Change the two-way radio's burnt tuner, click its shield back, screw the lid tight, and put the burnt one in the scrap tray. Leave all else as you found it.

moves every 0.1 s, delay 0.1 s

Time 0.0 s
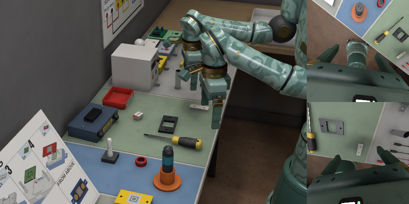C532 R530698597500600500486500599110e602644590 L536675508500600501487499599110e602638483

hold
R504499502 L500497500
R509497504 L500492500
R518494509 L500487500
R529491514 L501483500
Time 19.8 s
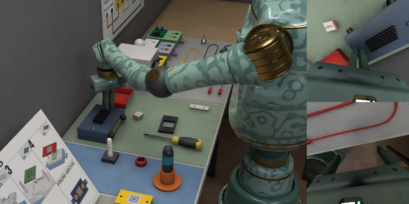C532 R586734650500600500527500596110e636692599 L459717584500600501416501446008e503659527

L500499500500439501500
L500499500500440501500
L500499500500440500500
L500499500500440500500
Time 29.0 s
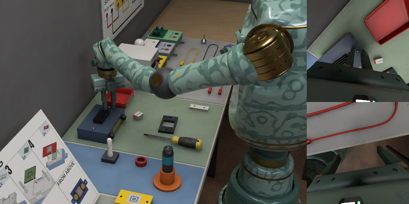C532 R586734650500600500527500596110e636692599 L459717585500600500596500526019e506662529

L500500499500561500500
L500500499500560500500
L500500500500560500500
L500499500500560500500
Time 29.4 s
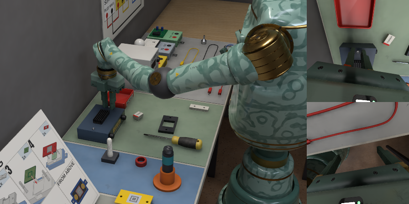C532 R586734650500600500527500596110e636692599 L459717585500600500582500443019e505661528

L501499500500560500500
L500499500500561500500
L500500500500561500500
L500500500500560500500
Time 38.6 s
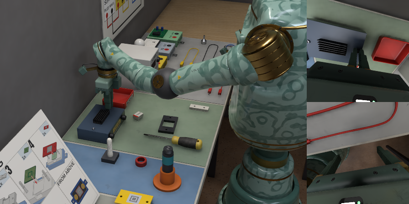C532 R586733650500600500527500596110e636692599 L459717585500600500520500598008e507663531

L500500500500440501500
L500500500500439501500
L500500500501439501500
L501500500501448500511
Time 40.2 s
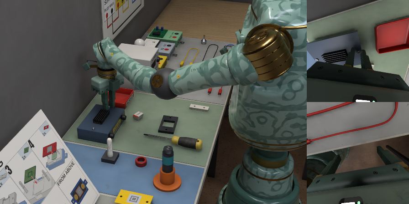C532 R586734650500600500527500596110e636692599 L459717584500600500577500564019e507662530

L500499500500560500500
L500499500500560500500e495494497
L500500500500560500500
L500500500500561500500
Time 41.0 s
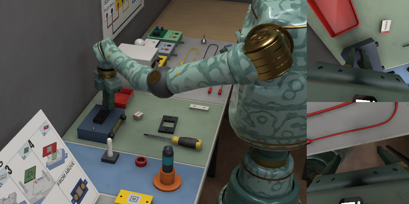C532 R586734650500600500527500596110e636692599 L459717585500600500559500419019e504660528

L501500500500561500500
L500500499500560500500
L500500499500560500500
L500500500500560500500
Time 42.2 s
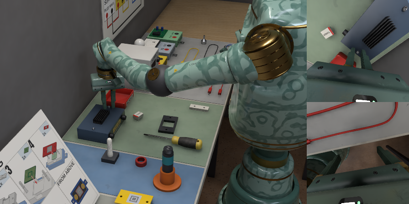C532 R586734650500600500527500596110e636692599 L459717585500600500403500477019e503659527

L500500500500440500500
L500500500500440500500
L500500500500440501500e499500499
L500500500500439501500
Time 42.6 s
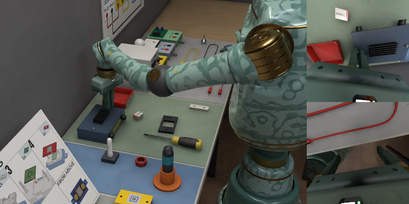C532 R586733650500600500527500596110e636692599 L459717585500600500447501415008e504659528

L500500500500439500500
L500500500500440500500
L500500500500440500500
L500500500500439500500
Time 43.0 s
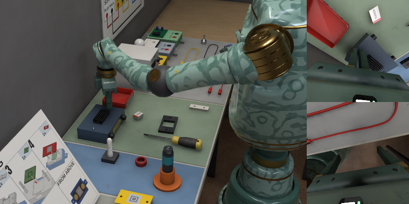C532 R586734650500600500527500596110e636692599 L459717585500600500531500405008e504660528

L500500500500440500500
L500500500500440501500
L500500500500440501500
L500500500500439500500
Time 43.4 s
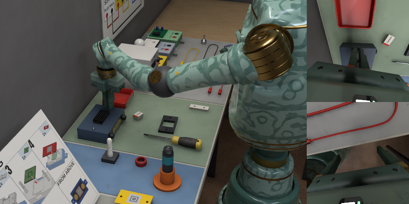C532 R586733650500600500527500596110e636692599 L459717585500600500593500463008e505661529

L500500500500439500500
L500500500500440501500e501502499
L500500500500440501500
L500500500501439500500
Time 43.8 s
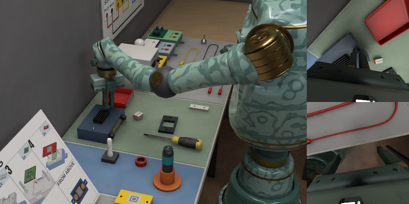C532 R586734650500600500527500596110e636692599 L459717585500600500588500547008e506661529

L501500500501439500500
L501500500500440500500
L500500500500440500500
L500500499500440500500
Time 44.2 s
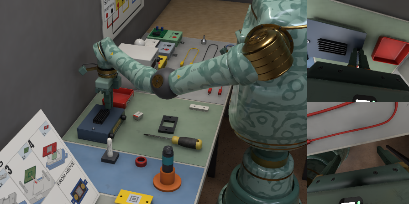C532 R586733650500600500527500596110e636692599 L459717585500600500520500598008e507663530

L501500499500440501500
L501500500500440501500
L500500500500439500500e502501502
L500500500500443500500
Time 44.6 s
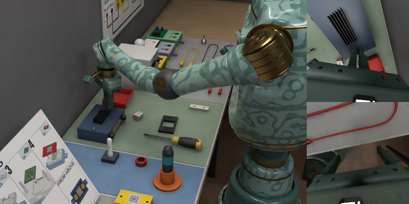C532 R586734650500600500527500596110e636692599 L459717585500600500438500578008e509664532

L500499500500464500500
L501498500
L501498500500498500500
hold
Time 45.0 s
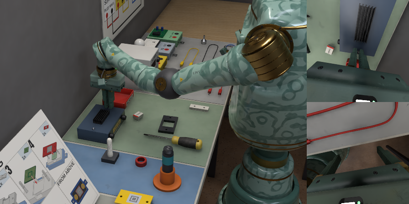C532 R586734650500600500527500596110e636692599 L459717585500600500406500535008e510664533

L500499500
hold
hold
hold
L500500500500500501512
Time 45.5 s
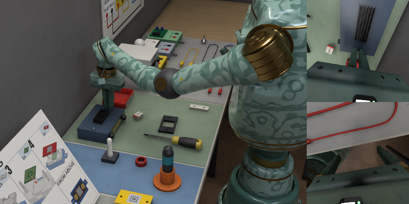C532 R586734650500600500527500596110e636692599 L459716585501600500406500535008e510664533

hold
L501500499500500500500
hold
L500498500
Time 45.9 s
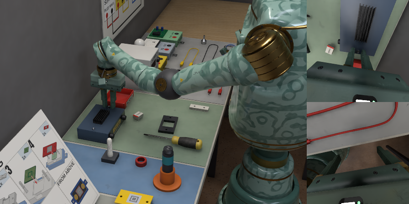C532 R586734650500600500527500596110e636692599 L459716585500600500406500535020e510665533

L500495500
L500491500500504500500
L500487498500510500500
L499485496500520500500
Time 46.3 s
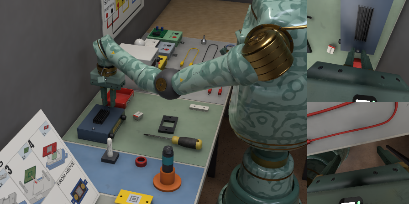C532 R586734650500600500527500596110e636692599 L459714585500600500408500539020e510664533

L498486493500532500500
L498488492500543500500
L497489491500550500500
L497490490500553499500
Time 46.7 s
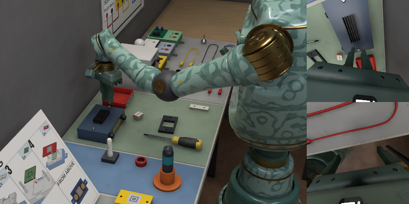C532 R586734650500600500527500596110e636692599 L458708582500600501438499578020e508665530

L497491489499554499500
L497492489499555500500
L497492489500555500500
L497494489500554500500
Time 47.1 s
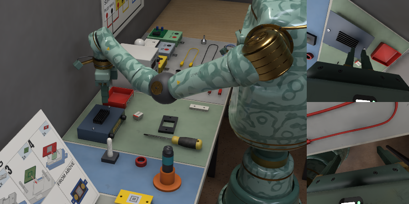C532 R586734650500600500527500596110e636692599 L457705577500600500512500599020e506664526

L496496488500553500500
L496498487500553499500
L496499487500554499500
L497500487500554500500
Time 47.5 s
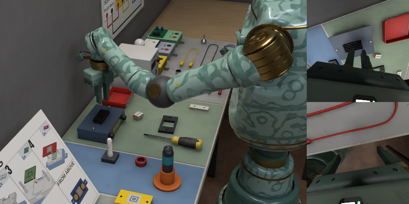C532 R586734650500600500527500596110e636692599 L455704572500600501578499562020e504664521

L497500487500554500500
L496500486499554500500
L496499487500554500500
L496499487500554500500
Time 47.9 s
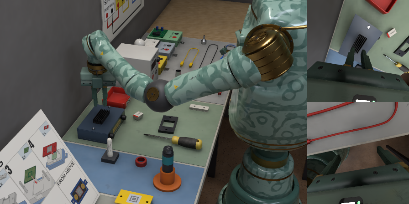C532 R586734650500600500527500596110e636692599 L453704567500600500599500489020e502665516

L497500487500554500500
L496501487500554500500
L496502488500554500500
L497503488500554500500
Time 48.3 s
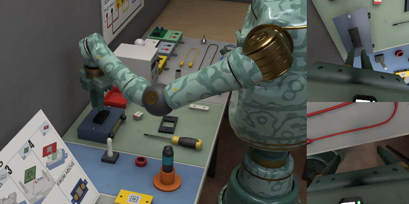C532 R586734650500600500527500596110e636692599 L452704561500600500562500422020e501665511

L498506489500554500500
L497508490500554500500
L497509490500554500500
L498510491500555500500
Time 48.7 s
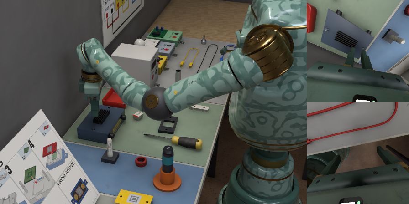C532 R586733650500600500527500596110e636692599 L450707557500600500489501401020e501666507

L498510490500555500500
L497509491500552500500
L497507492500546500500
L498506494500537500500
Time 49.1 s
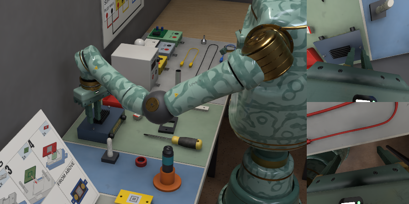C532 R586733650500600500527500596110e636692599 L449711553500600500423500436020e501667504

L499504496500526500500
L500502497500514500500
L500500499500506500500
hold
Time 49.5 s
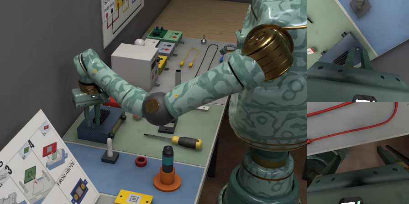C532 R586734650500600500527500596110e636692599 L449712551500600500407500464020e501667503

hold
L501500500
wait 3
L500504500
L500509500
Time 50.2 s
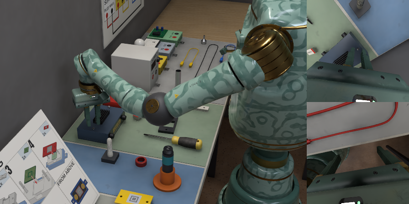C532 R586734650500600500527500596110e636692599 L449712552500600500407500465020e501667502

L500512501
L500510500
L500506500
L500502500500496501480
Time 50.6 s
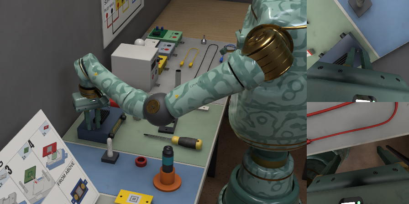C532 R586734650500600500527500596110e636692599 L449717552501600500407501465020e502668503

L500500500500475501500
L500499500500453500500e504504504
L500499500500442500500
L501499500500440500500
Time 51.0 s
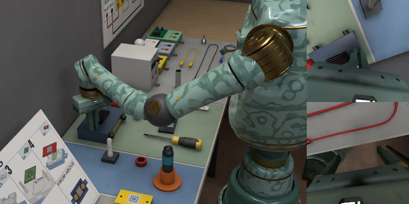C532 R586734650500600500527500596110e636692599 L448717552500600500424500435007e503669504

L501499500500440501500
L501499500500440501500
L501499500500439500500
L501499500501440500500
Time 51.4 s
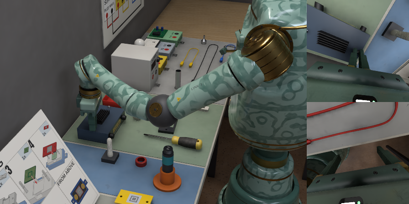C532 R586733650500600500527500596110e636692599 L448717552500600500500500400007e504670505

L501499501501440500500
L501499501500440500500
L501499501500439500500
L501499501500439500500e506505510
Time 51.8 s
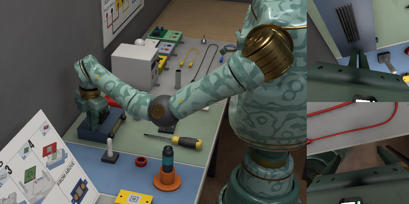C532 R586733650500600500527500596110e636692599 L448717552500600500577500436007e505672507

L501499501500440500500
L501499501500440501500
L500499501501440501500
L500499501501440501500
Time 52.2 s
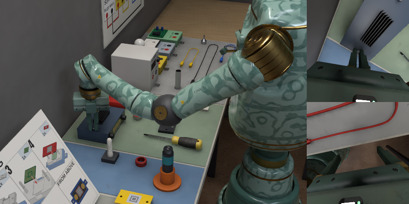C532 R586733650500600500527500596110e636692599 L449717552500600500598500518007e508674511

L500499501501440500500
L500499501500439500500
L500499501500439500500
L500499501500439501500
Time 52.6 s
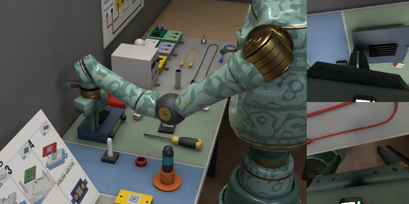C532 R586733650500600500527500596110e636692599 L449717552500600500549500587007e510675516

L500499501500440501500
L500499501500440501500
L500499500500440501500
L500499500500440501500e506498513
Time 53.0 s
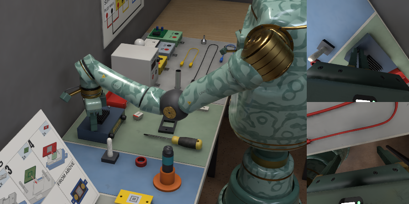C532 R586733650500600500527500596110e636692599 L449717552500600500464500593007e514676523

L500499500501440500500
L500500500501447500512
L500500500500488500500
L500500500500532500500
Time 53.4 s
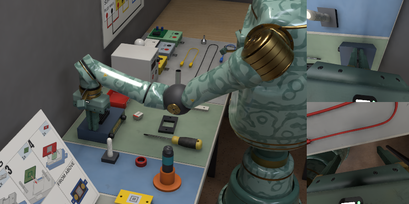C532 R586733650500600500527500596110e636692599 L448717552500600501407500536009e516674529

L500499499500556500500e494504484
L500499499500561500500
L501500500500560500500
L500500500500560500500
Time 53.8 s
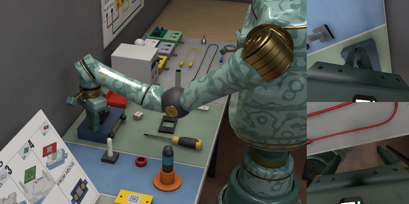C532 R586734650500600500527500596110e636692599 L448717552500600500446500584019e514676524

L500500500500560499500
L500499500500560499500e491497483
L500499500500560499500
L500499499500560500500
